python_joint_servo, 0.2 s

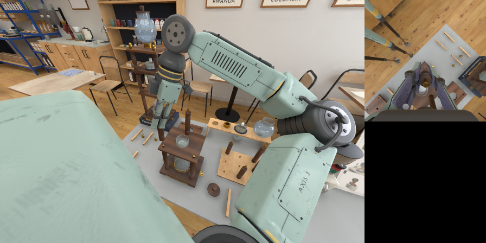R joints 3 108 -58 110 133 -96 -38, 357 346 344, -33 12 -94, 34 94 0, 20. Torso joints 619. Base. Head 48 42. Camera 212 62 615, 50 55 -67, 74 -67 0
arm.servo_j([0.050, 1.881, -1.011, 1.919, 2.324, -1.679, -0.671])
arm.gripper.move(0.020)
torso.move(0.619)
base.move(0.000, 0.000, 0.000)
head.move(0.833, 0.730)

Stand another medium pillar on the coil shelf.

arm.servo_j([0.060, 1.856, -1.027, 1.957, 2.302, -1.661, -0.666])
arm.gripper.move(0.014)
head.move(0.830, 0.730)
